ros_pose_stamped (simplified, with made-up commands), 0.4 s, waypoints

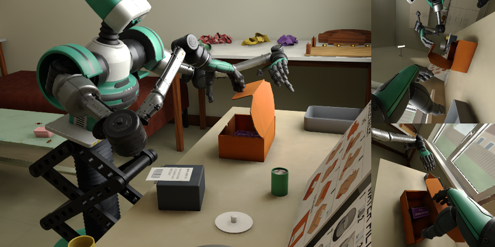R 468 69 944, 12 15 -98, 61 77 19, 84, tips 14 -3 124, 21 95 125, 5 96 126, -13 96 122, -28 97 106. L 600 387 889, 58 -54 -61, 29 84 -46, 84, tips 15 3 124, 21 -96 126, 4 -96 125, -13 -96 122, -28 -97 106. Base. Camera 898 -1151 1311, -40 85 -34, 91 41 -6
right_pose: {position: {x: 0.4676, y: 0.0685, z: 0.9437}, orientation: {x: 0.325, y: 0.941, z: 0.088, w: 0.031}}
right_gripper: {position: 0.0836}
right_thumb: {thumb_x: 0.0145, thumb_y: -0.0028, thumb_z: 0.1244}
right_index: {index_x: 0.0209, index_y: 0.0954, index_z: 0.1253}
right_middle: {middle_x: 0.0048, middle_y: 0.0962, middle_z: 0.1258}
right_ring: {ring_x: -0.0128, ring_y: 0.0961, ring_z: 0.1217}
right_little: {little_x: -0.0278, little_y: 0.0967, little_z: 0.1063}
left_pose: {position: {x: 0.5999, y: 0.3872, z: 0.8894}, orientation: {x: 0.057, y: 0.896, z: -0.280, w: 0.339}}
left_gripper: {position: 0.0840}
left_thumb: {thumb_x: 0.0151, thumb_y: 0.0027, thumb_z: 0.1243}
left_index: {index_x: 0.0208, index_y: -0.0963, index_z: 0.1259}
left_middle: {middle_x: 0.0037, middle_y: -0.0963, middle_z: 0.1253}
left_ring: {ring_x: -0.0128, ring_y: -0.0964, ring_z: 0.1216}
left_little: {little_x: -0.0282, little_y: -0.0970, little_z: 0.1058}
base: {forward: 0.0000, left: 0.0000, turn_left: 0.000}

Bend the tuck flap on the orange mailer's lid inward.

right_pose: {position: {x: 0.4738, y: 0.0490, z: 0.9612}, orientation: {x: 0.318, y: 0.944, z: 0.085, w: 0.026}}
right_gripper: {position: 0.0825}
right_thumb: {thumb_x: 0.0145, thumb_y: -0.0026, thumb_z: 0.1245}
right_index: {index_x: 0.0208, index_y: 0.0960, index_z: 0.1250}
right_middle: {middle_x: 0.0045, middle_y: 0.0951, middle_z: 0.1250}
right_ring: {ring_x: -0.0128, ring_y: 0.0963, ring_z: 0.1217}
right_little: {little_x: -0.0276, little_y: 0.0962, little_z: 0.1065}
left_pose: {position: {x: 0.6004, y: 0.3873, z: 0.8891}, orientation: {x: 0.057, y: 0.896, z: -0.280, w: 0.339}}
left_thumb: {thumb_x: 0.0152, thumb_y: 0.0029, thumb_z: 0.1243}
left_index: {index_x: 0.0208, index_y: -0.0965, index_z: 0.1259}
left_middle: {middle_x: 0.0038, middle_y: -0.0965, middle_z: 0.1253}
left_ring: {ring_x: -0.0127, ring_y: -0.0966, ring_z: 0.1216}
left_little: {little_x: -0.0281, little_y: -0.0971, little_z: 0.1057}
base: {forward: 0.0000, left: -0.0003, turn_left: 0.000}
